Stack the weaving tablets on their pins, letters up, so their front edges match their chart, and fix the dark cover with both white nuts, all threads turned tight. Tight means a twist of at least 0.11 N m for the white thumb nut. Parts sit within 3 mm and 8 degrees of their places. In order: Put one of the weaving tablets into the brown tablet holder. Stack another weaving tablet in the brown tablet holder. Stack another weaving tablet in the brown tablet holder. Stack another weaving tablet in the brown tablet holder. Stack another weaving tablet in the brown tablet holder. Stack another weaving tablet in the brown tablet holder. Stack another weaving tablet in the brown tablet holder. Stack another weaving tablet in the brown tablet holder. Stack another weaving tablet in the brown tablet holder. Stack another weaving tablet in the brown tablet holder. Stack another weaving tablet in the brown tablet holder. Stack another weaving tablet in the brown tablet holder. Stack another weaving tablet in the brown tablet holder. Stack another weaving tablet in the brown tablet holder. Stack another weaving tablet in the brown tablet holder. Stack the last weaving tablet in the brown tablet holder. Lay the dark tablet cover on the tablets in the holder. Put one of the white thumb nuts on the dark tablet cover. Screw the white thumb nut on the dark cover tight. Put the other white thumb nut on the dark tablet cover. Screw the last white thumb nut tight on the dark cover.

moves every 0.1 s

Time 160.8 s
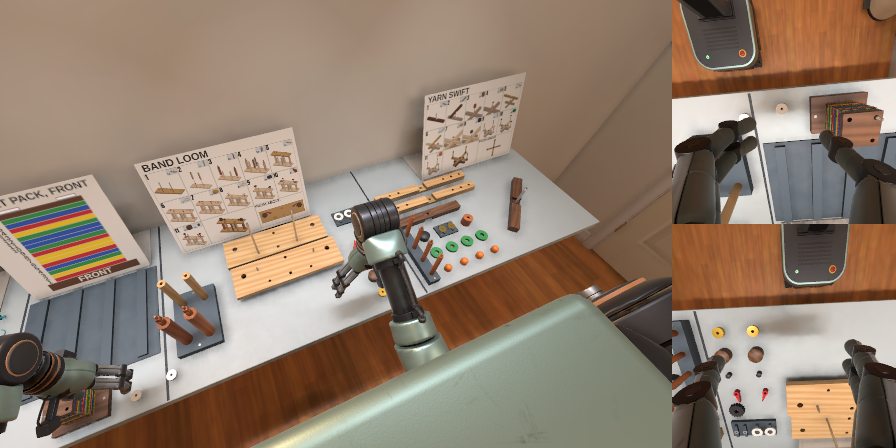C553 R520662328500600500407500463126t500425646i512574647m488574647e545630257 L386668270500600500403500475065t500547646i512464647m488465647e403616193

L508550500500488500500t500491500i500512500m500512500
L503541499500491500500t500491500i500512500m500511500
L502529499500494500500t500488500i500505500m500505500
L501514500t500488500i500505500m500504500
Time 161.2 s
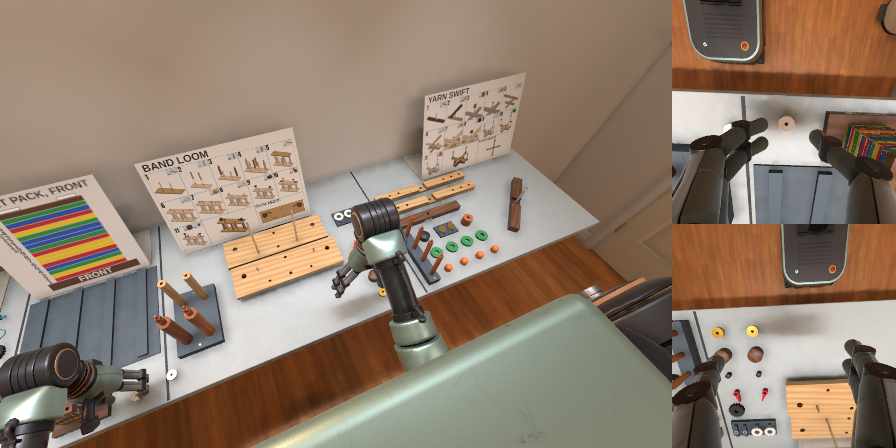C553 R520662328500600500407500463126t500425646i512574647m488574647e545630257 L387684270500600499407500463042t500534646i512475647m488475647e413622195

L501505500t500488500
Lt500498499i500505499m500504499
Lt500491497i500509497m500509497
Lt500498500i500501500m500501500
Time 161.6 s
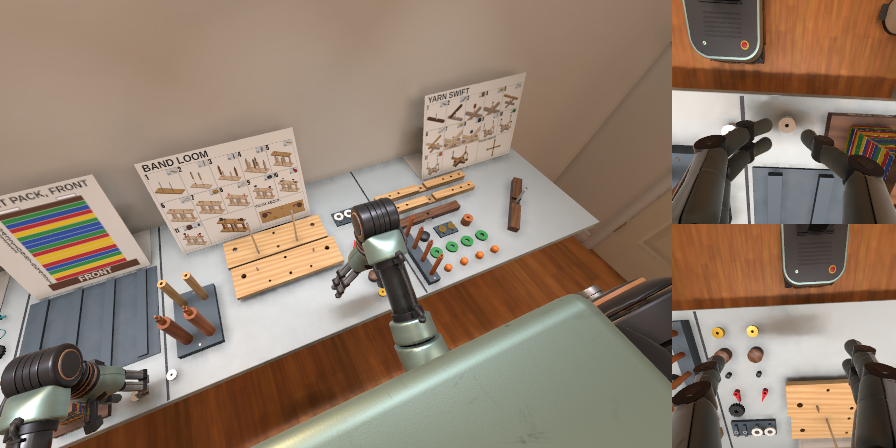C553 R520662328500600500407500463126t500425646i512574647m488574647e545630257 L387684271500600500407500463027t500525644i512481645m488481645e414623196

Lt500492498i500504499m500504499
L499501499500497500500t500500501i500495501m500495501
L498507499500491500500m500496501
L497512499500488500500i500496501m500496501
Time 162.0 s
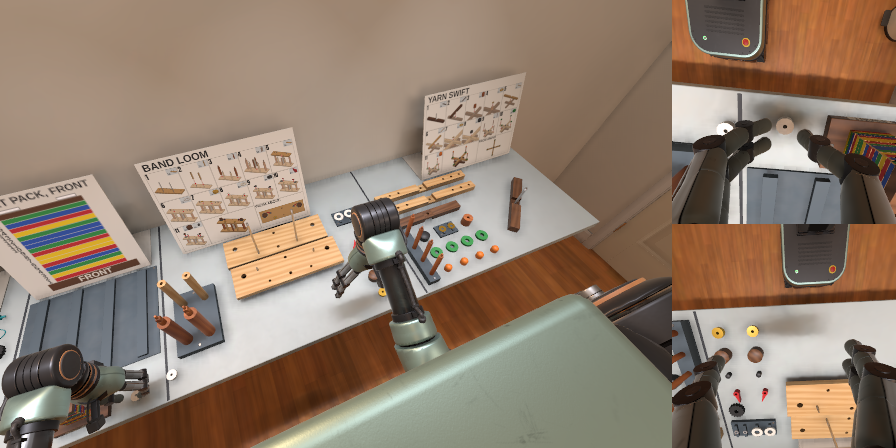C553 R520662328500600500407500463126t500425646i512574647m488574647e545630257 L387686270500600500410500456028t500523645i512478646m488478646e414623196

L498515499500487500500t500501501
L498514499500490500500
L500512498
L501508499t500495500i500505500m500504500
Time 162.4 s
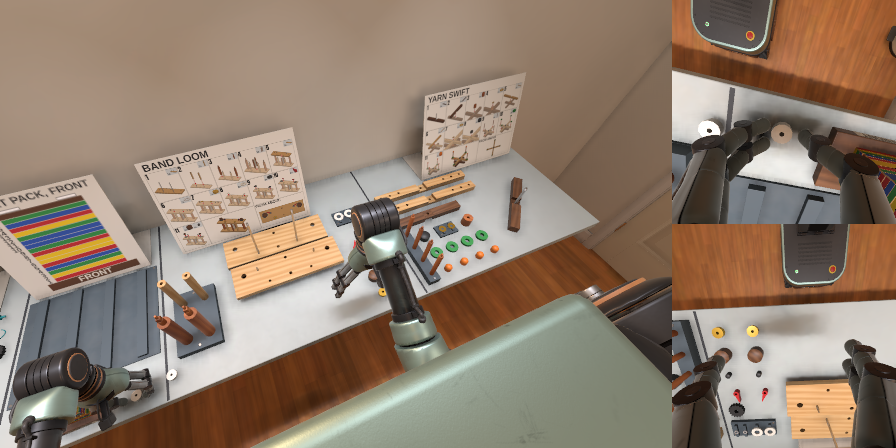C553 R520662328500600500407500463126t500425646i512574647m488574647e545630257 L386692270500600499416500446030t500524645i512477647m488477646e415624197

L501504499
Lt500495500i500505500m500504500
Lt500495500i500505500m500504500
Li500504500m500504500
